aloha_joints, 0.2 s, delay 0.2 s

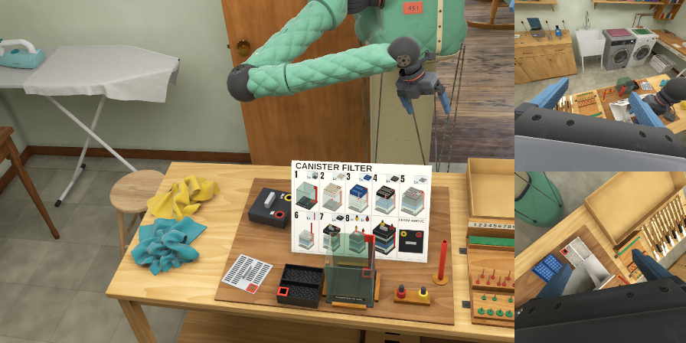R joints 73 51 -67 129 -91 83 -66, 608 -105 393, 6 36 -93, 61 73 32, 110. L joints 66 38 -26 133 -119 90 26, 665 134 705, 75 -51 -43, -61 -78 -14, 110. Torso joints 814. Base. Camera 1973 -523 1394, -76 -6 -64, 3 99 -14
[1.155, 0.671, -0.445, 2.317, -2.075, 1.570, 0.449, 1.00, 1.272, 0.882, -1.161, 2.247, -1.589, 1.454, -1.156, 1.00, 0.814, 0.000, 0.000, 0.000]

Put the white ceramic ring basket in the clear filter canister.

[1.159, 0.669, -0.445, 2.315, -2.072, 1.572, 0.449, 1.00, 1.407, 0.876, -1.348, 2.232, -1.556, 1.480, -1.309, 1.00, 0.811, 0.000, 0.000, 0.000]
